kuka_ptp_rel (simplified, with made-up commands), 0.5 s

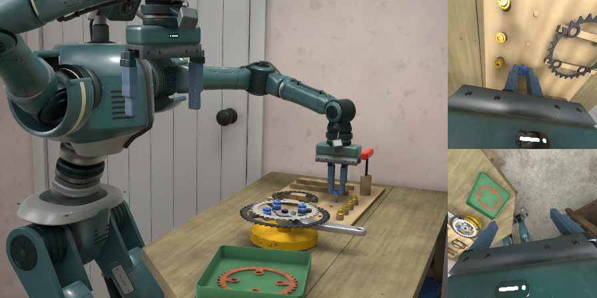R joints 146 57 -127 83 -64 106 -137, 436 -400 1206, 0 1 -100, -39 -92 0, 110. L joints 87 57 -99 83 90 -78 -64, 508 369 899, 1 0 -100, -100 0 -1, 18. Torso joints 405. Base. Camera 945 -1261 1339, -42 89 -20, 90 43 1

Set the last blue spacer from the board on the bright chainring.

R: PTP_REL {A1 -0.06, A2 -0.04, A3 -0.01, A4 -0.09, A5 0.00, A6 -0.02, A7 -0.06}
L: PTP_REL {A1 5.00, A2 -2.71, A3 4.05, A4 4.85, A5 1.47, A6 -8.33, A7 7.39}
L: GRIP(12.6)
